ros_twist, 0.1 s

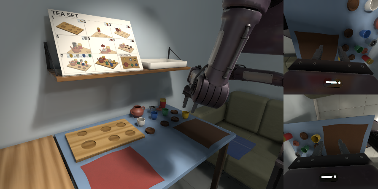R 375 -235 162, 18 0 -98, -98 0 -18, 50. L 373 -40 161, 18 0 -98, 98 1 18, 50. Base. Camera -109 695 502, 74 -59 -31, -61 -79 5

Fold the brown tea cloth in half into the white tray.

right_twist: {linear: {x: -0.089, y: -0.023, z: -0.180}, angular: {x: 0.01, y: 0.36, z: 0.00}}
right_gripper: {position: 0.050}
left_twist: {linear: {x: -0.083, y: -0.025, z: -0.181}, angular: {x: 0.02, y: 0.36, z: 0.00}}
left_gripper: {position: 0.050}
cmd_vel: {linear: {x: 0.000, y: 0.000}, angular: {z: 0.00}}
